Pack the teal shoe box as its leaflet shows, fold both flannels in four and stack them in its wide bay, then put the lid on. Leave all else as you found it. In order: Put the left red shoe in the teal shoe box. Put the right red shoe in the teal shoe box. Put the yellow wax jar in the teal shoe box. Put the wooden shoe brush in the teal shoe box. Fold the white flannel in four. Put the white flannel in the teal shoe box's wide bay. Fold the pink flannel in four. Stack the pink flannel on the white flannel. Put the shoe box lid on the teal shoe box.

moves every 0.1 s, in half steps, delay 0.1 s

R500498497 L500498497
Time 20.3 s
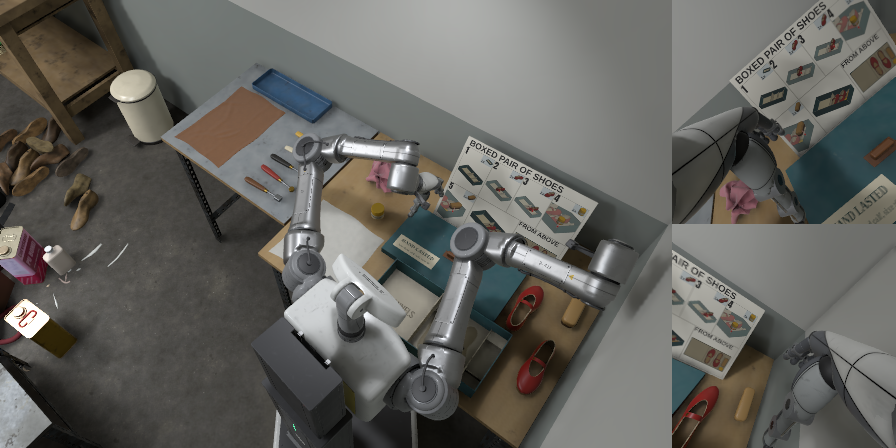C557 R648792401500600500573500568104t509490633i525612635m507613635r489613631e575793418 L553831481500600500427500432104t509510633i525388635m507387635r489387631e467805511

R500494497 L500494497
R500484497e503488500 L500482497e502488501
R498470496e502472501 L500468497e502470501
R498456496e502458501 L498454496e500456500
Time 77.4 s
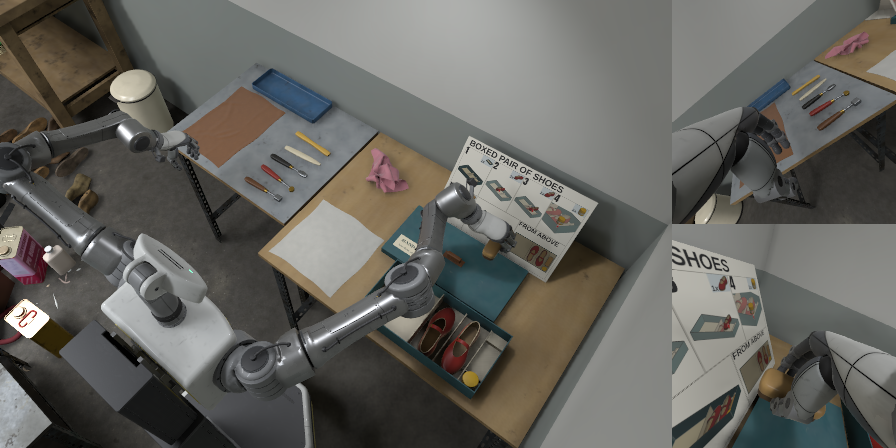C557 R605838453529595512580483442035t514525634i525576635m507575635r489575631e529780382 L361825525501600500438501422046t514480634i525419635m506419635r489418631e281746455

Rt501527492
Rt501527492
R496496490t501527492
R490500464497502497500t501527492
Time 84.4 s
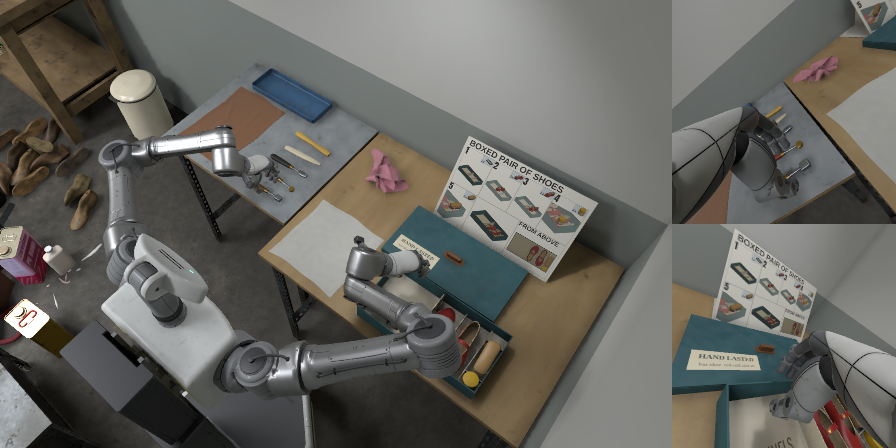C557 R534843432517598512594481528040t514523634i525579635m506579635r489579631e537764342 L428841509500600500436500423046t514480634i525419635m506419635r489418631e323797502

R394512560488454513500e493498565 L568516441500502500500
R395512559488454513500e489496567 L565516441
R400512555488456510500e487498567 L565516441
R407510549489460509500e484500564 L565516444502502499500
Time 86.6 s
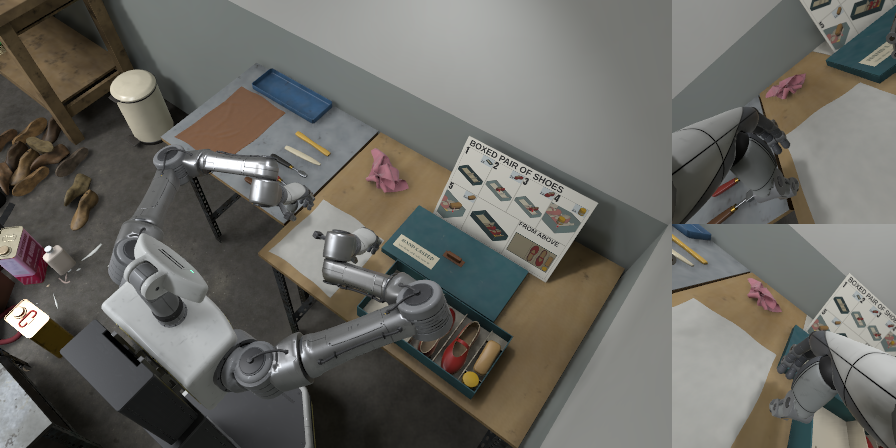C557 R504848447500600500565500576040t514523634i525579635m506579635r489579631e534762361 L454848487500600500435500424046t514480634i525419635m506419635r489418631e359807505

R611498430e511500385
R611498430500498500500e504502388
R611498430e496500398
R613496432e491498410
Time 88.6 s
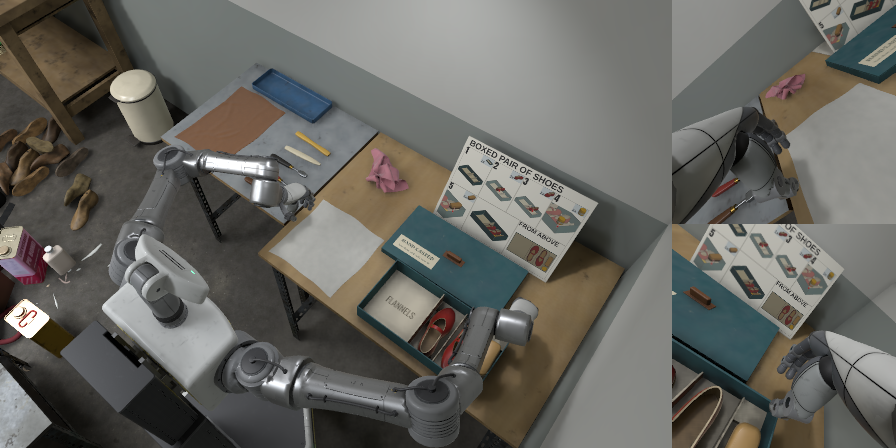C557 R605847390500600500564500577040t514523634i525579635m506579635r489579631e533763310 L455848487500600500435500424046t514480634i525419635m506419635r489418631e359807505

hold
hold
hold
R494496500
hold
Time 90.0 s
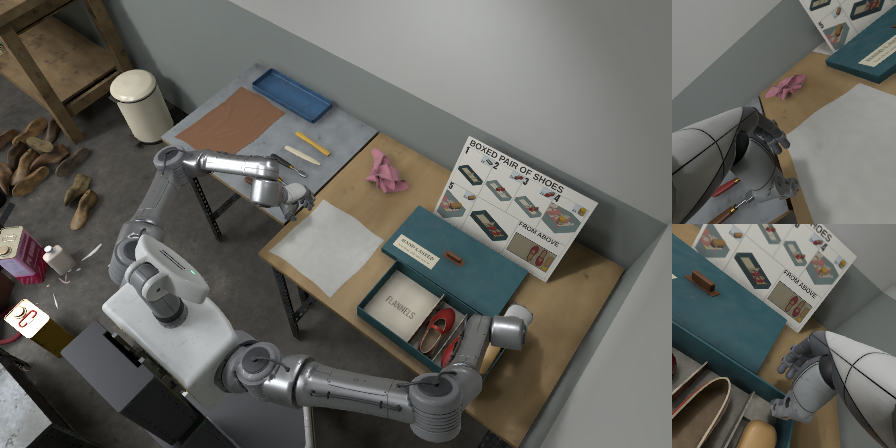C557 R604860390500600500564500577040t514523634i525579635m506579635r489579631e535767313 L455848487500600500435500424046t514480634i525419635m506419635r489418631e359807505

R492512494
R492510494
R491508492e501496507
R489504491e500496503
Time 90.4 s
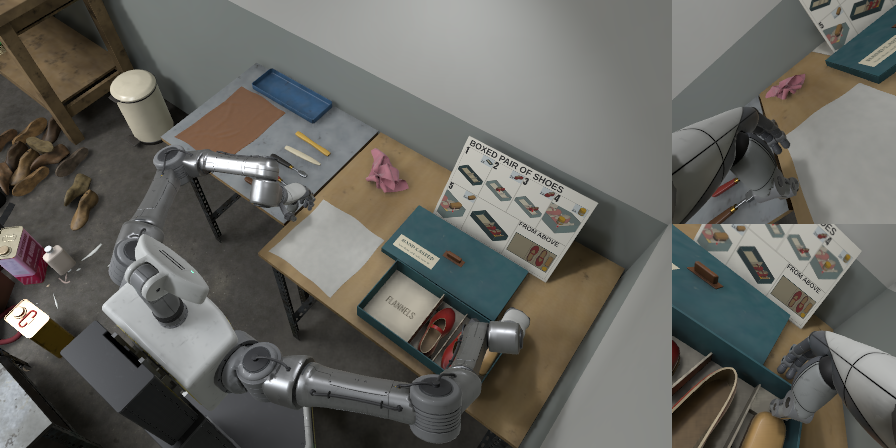C557 R603863388500600500564500577040t514523634i525579635m506579635r489579631e535768312 L455848487500600500435500424046t514480634i525419635m506419635r489418631e359807505

R489500491e500502497
hold
R495498497
hold
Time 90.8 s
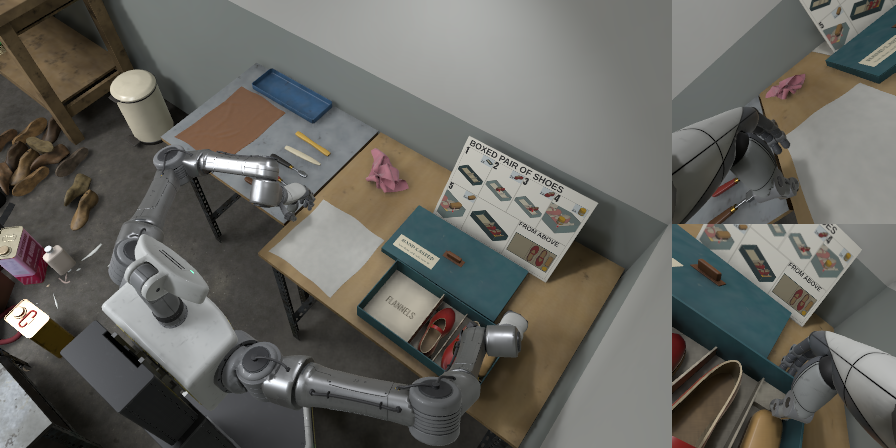C557 R602864387500600500564500577039t514523634i525579635m506579635r489579631e534768311 L455848487500600500435500424046t514480634i525419635m506419635r489418631e359807505

hold
R497474503t500498500i500501500m500501500r500501500
R497446508t499497500i500503500m500503500r500503500
R488418513
R472408519
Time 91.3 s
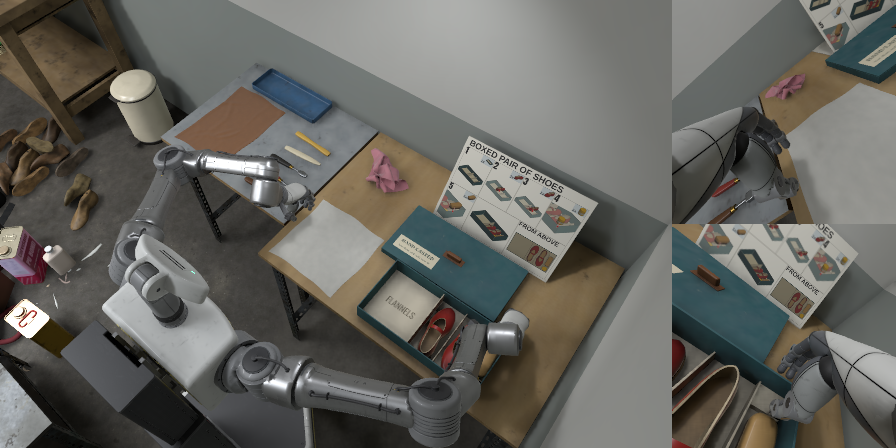C557 R602857388500600500564500577043t514521635i525581635m506581635r489581631e533764308 L455848487500600500435500424046t514480634i525419635m506419635r489418631e359807505

R439436537
R411470556
R396492566e501494507
R393500566e506496519
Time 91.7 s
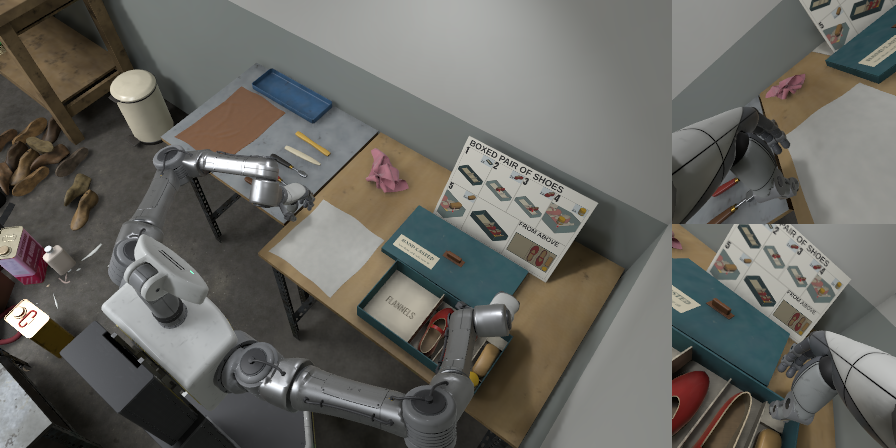C557 R588845397501600500564500577045t514520635i525582635m506582635r489582631e530762305 L455848487500600500435500424046t514480634i525419635m506419635r489418631e359807505

R392502567
R392502565500500503500
R392502565500502503500
R393502566
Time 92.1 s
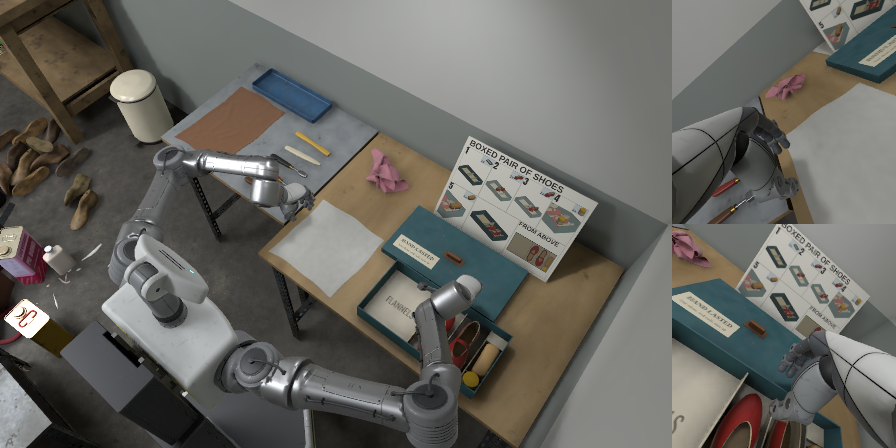C557 R565846411500600500564500576045t514520635i525582635m506582635r489582631e532762310 L455848487500600500435500424046t514480634i525419635m506419635r489418631e359807505

R393502566e518500561
R393500566e518500569
R393500566500500500500e517500581
R395502565e513502592
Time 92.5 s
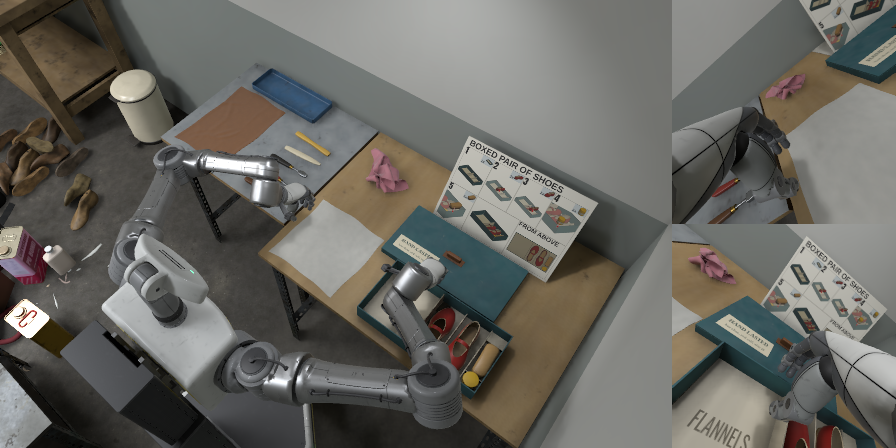C557 R545846423500600500565500576045t514520635i525582635m506582635r489582631e535762320 L455848487500600500435500424046t514480634i525419635m506419635r489418631e359807505

R393500566e510502597
R393502566500500500500e507502603
R395500565e501504611
R395500565500502500500e495504613
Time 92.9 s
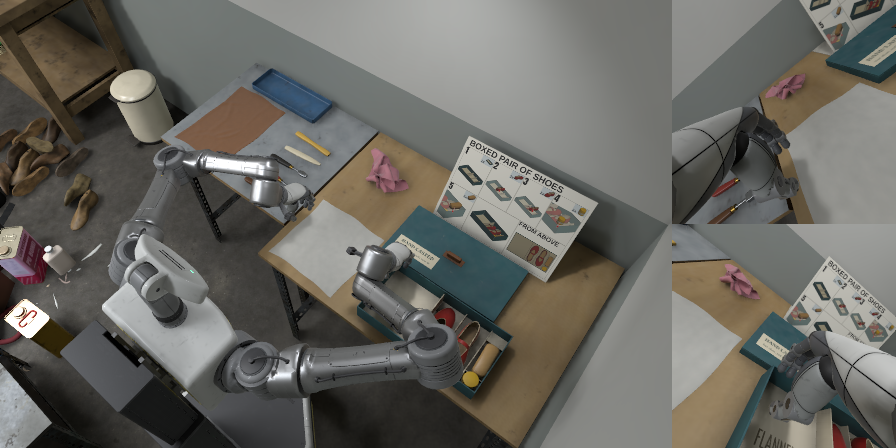C557 R519847438500600500565500576045t514520635i525582635m506582635r489582631e537763346 L455848487500600500435500424046t514480634i525419635m506419635r489418631e359807505

R401500560e486502610
R414502551e482502598
R435500538e483500573
R456500525
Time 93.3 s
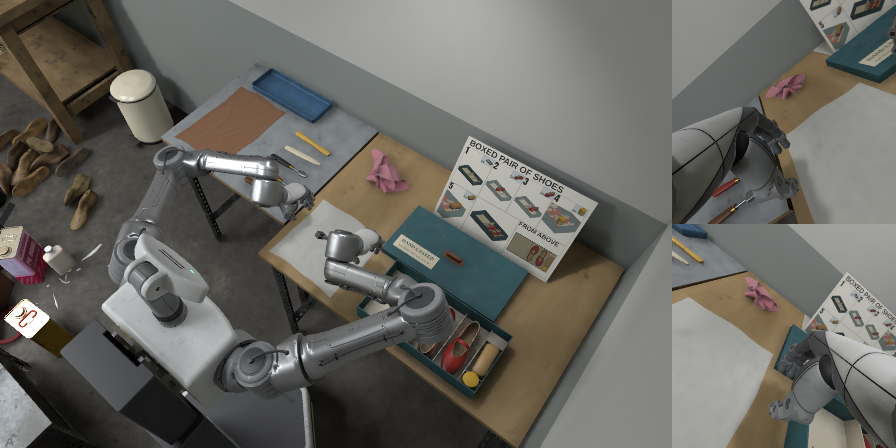C557 R501848449500600500566500575045t514520635i525582635m506582635r489582631e534763362 L455848487500600500435500424046t514480634i525419635m506419635r489418631e359807505

R476498512
hold
R499498498
hold
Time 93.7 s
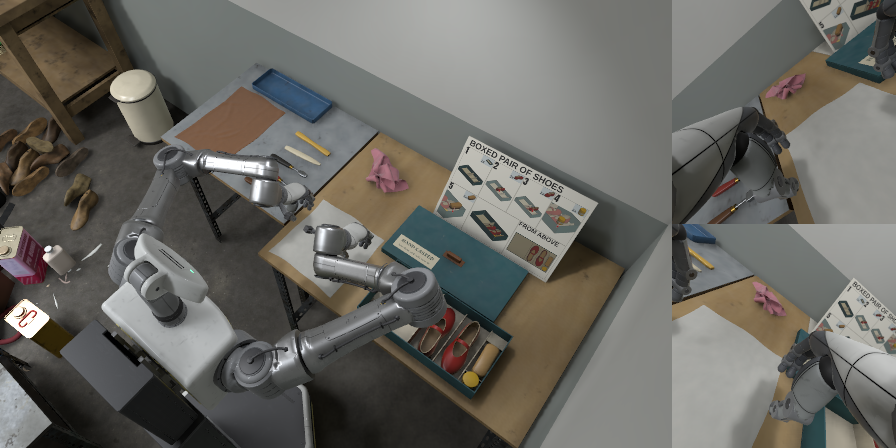C557 R495848453500600500566500575045t514520635i525582635m506582635r489582631e532763369 L455848487500600500435500424046t514480634i525419635m506419635r489418631e359807505

hold
hold
R500498497
hold
R500500497
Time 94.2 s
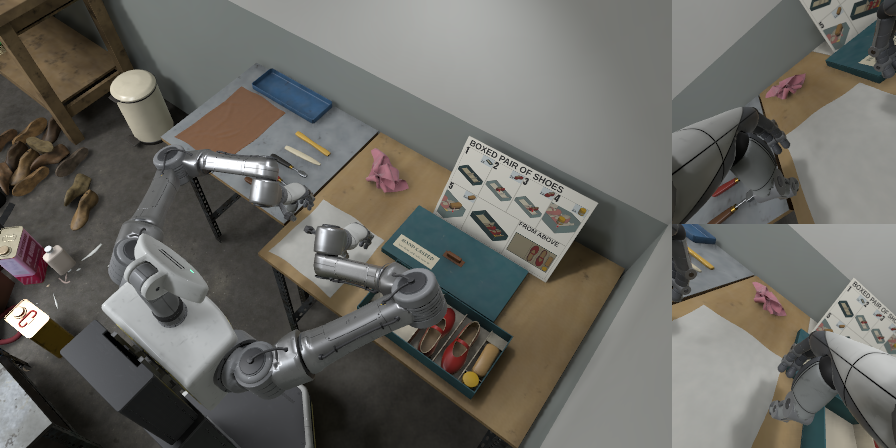C557 R495848452500600500566500575045t514520635i525582635m506582635r489582631e532763369 L455848487500600500435500424046t514480634i525419635m506419635r489418631e359807505

hold
hold
hold
R499524498 L500526500500502500500
R499552498 L501554502
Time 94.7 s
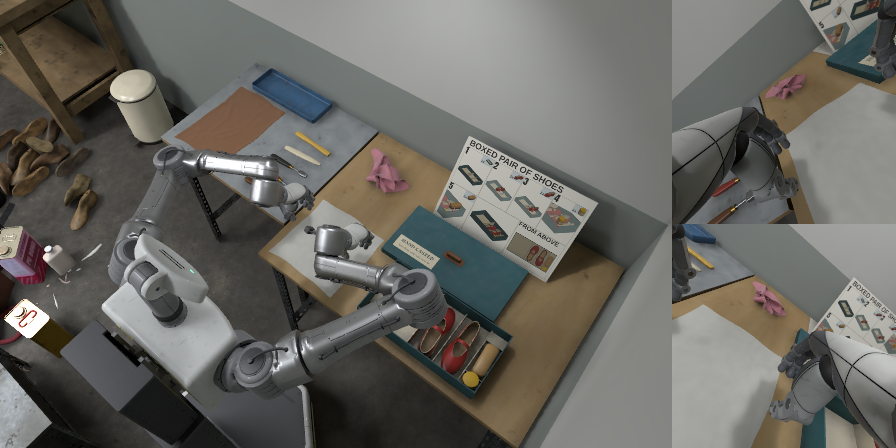C557 R495848452500600500566500575045t514520635i525582635m506582635r489582631e532763369 L455848487500600500435500424046t514480634i525419635m506419635r489418631e359807505

R499570498 L501568502
R500570497e504552517 L501568502
R499558496e502542514 L500558500
R499544498e500536513 L500544500
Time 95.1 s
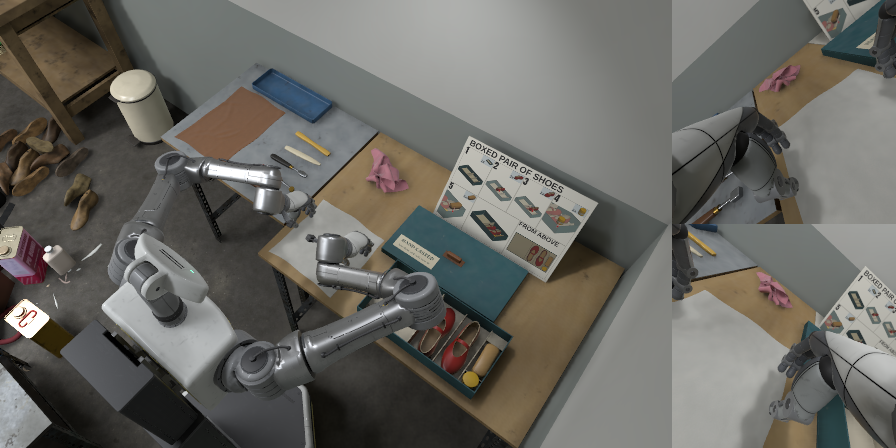C557 R495863452500600500566500575045t514520635i525582635m506582635r489582631e533775373 L455863488500600500434500425046t514480634i525419635m506419635r489418631e358816503

R499534498 L499534498
R499526498 L499526498
R500514497
L499502498
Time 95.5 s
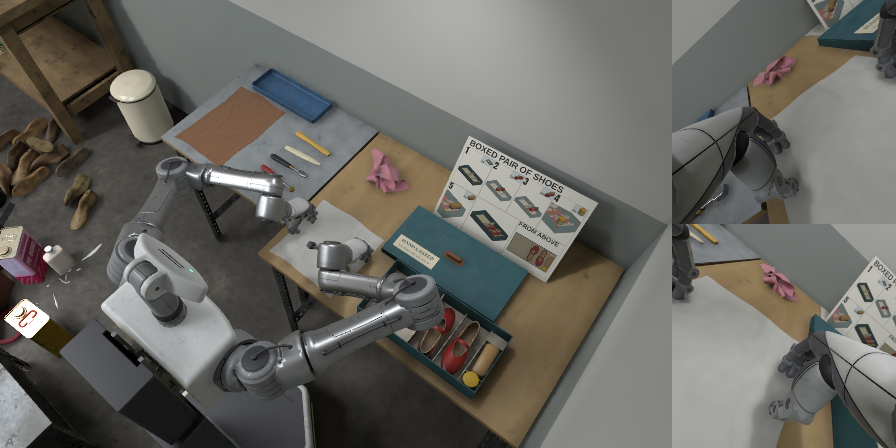C557 R495869453500600500566500575045t514520634i525581635m506582635r489582631e533779374 L455870488500600500434500425045t514480634i525419635m506419635r489418631e357818503

Lm500499500
R499506498t500499499
hold
L500504500
Rm500500501 Lt500500501
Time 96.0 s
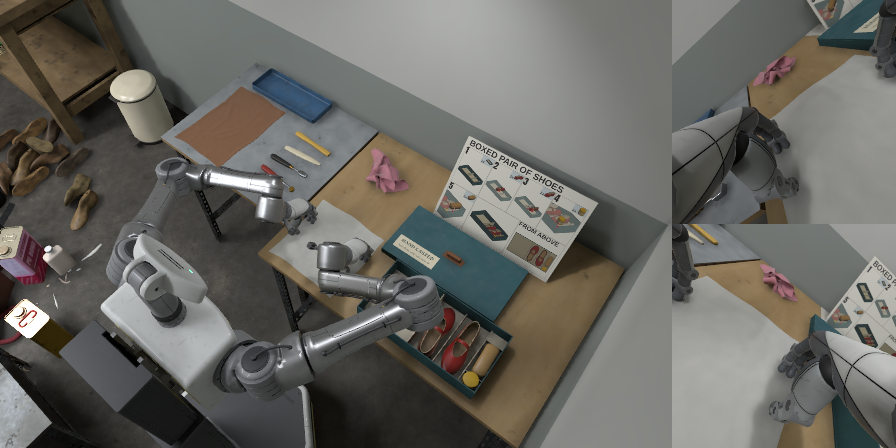C557 R495869453500600501566499575046t514520634i525581635m506582635r489582631e533780374 L455870488500600501434501425046t514480634i525419635m506419635r489418631e357819502

R500504497 Lm500499501
hold
Rt500500501 Li501499501
hold
Rt500501500i500499500m500498500r500498500 Lt500497499i500501500m500501500r500502500
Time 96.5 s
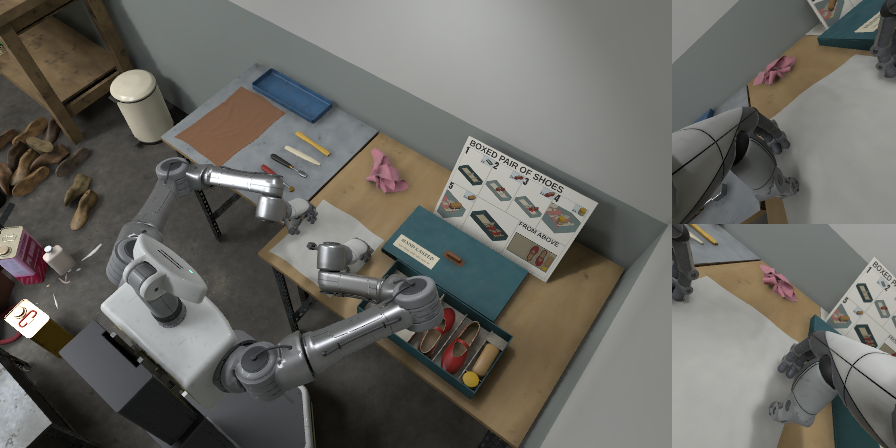C557 R495869453501600501566499575045t513520634i525581635m506581635r489582631e533780374 L455870488500600500434500425045t513480635i525419636m506419635r489418631e357818503

Rt501504500i500495500m500495500r500495500 L499506498t501494500i500504500m500505500r500505500
Rt501505500 Li500506500
Ri500495500m500495500r500495500 Lm500505500r500505500
R497504497t501504500i500495500m500495500r500495500 Lt501494500i500506500m500505500r500505500
Rt501504500i500495500m500495500r500495500 Lt501494500i500506500m500505500r500505500
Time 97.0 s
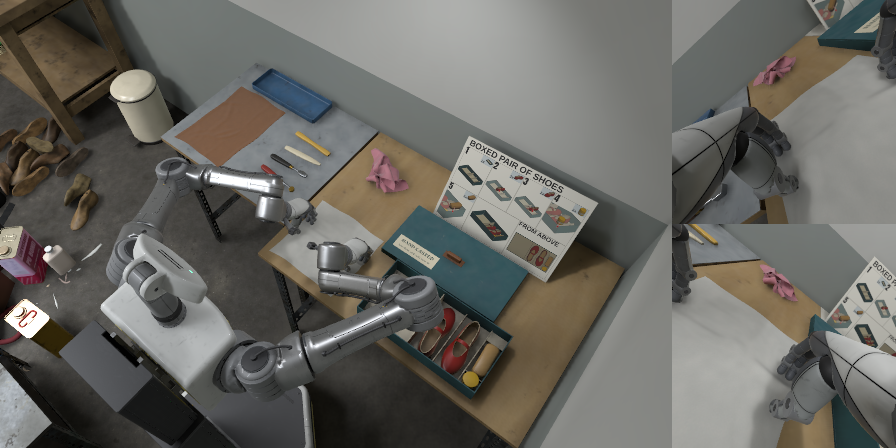C557 R495869453500600501566499575038t514523634i525577635m506577635r489577631e533780374 L455870488500600500434500425038t514477635i525423636m506424635r489423631e357819503

Rt501504500i500495500m500495500r500495500 Lt501493500i500506500m500505500r500505500
Rt501504500i500495500m500495500r500495500 Lt501493500i500506500m500505500r500505500
Rt501505500i500495500m500495500r500495500 Lt501492499i500507499m500505500r500505500
Rt501505500i500495500m500495500r500495500 Lt501492499i500507499m500505500r500505500
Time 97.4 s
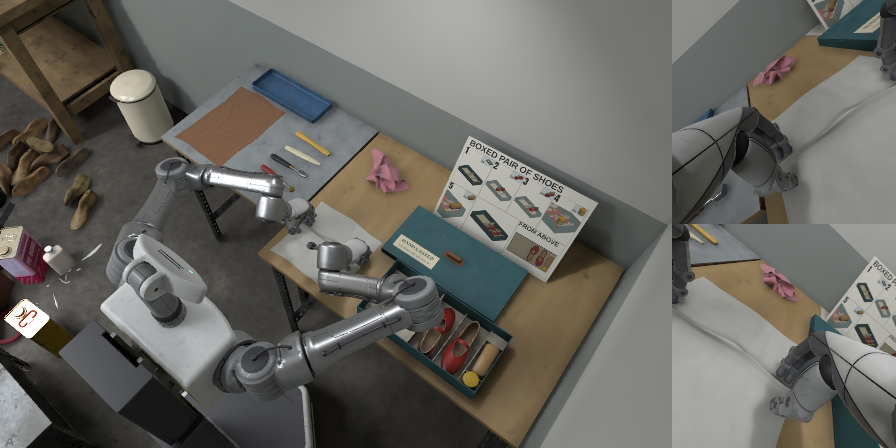C557 R495869452500600500566500575028t515526634i525571635m506570635r489570631e533780374 L455869488500600500434500425027t515473635i525431636m506431635r489430631e357818503

Rt501505500i500495500m500495500r500495500 Lt501492499i500506500m500505500r500505500
Rt501505500i500495500m500495500r500495500 Li500504500m500505500r500505500
Rt501506500i500495500m500495500r500495500 Lt501494500i500505500m500505500r500505500
Rt501506500i500495500m500495500r500495500 Lt501494500i500505500m500505500r500505500
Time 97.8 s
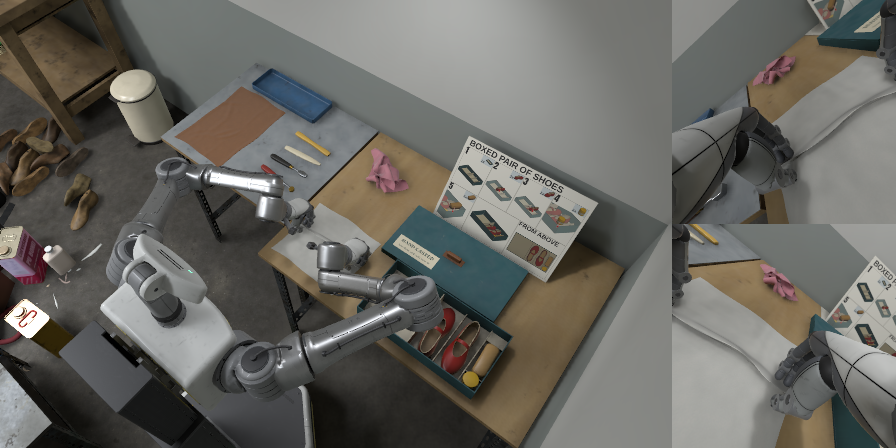C557 R495869452500600500566500575018t515530635i525564635m506564635r489564631e533779374 L455870488500600500434500425014t516467635i525437635m506437635r489436631e357818503

Rt501506500i500495500m500495500r500495500 Lt501494500i500505500m500505500r500505500
Rt501507500i500495500m500495500r500495500 Lt501493500i500506500m500505500r500505500
Rt501507500i500495500m500495500r500495500 Lt501492499i500506500m500505500r500505500
Rt501508500i500495500m500495500r500495500 Lt502491499i500506499m500505500r500505500
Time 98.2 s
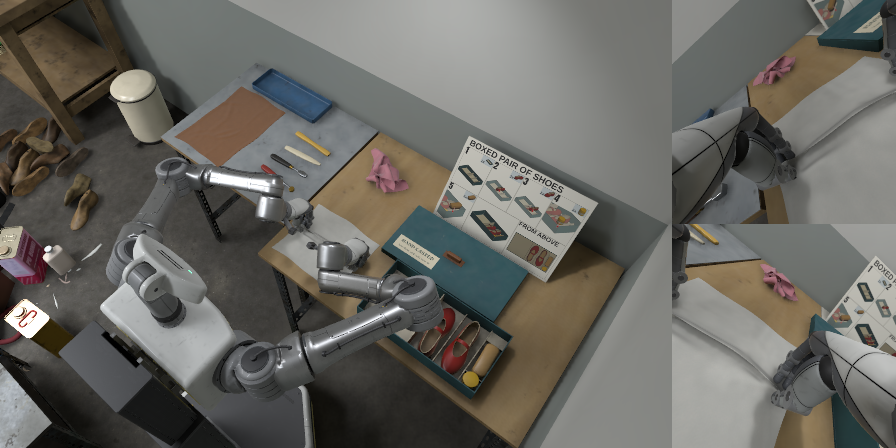C557 R495869452500600500566500575007t516535635i525558636m506558635r489557632e533779374 L455869488500600500434500425005t516464635i525444636m507443635r489443632e357818503

Rt501508500i500495500m500495500r500495500 Lt501495499m500505500r500505500
Rt501508499i500495499m500495500 Lt501489497i499504498m500502499
Rt501510497i499495499m500497499 Lt503477492i497510496m499505497
Rt503523492i497488496m499493497 Lt504466486i495515493m499507496
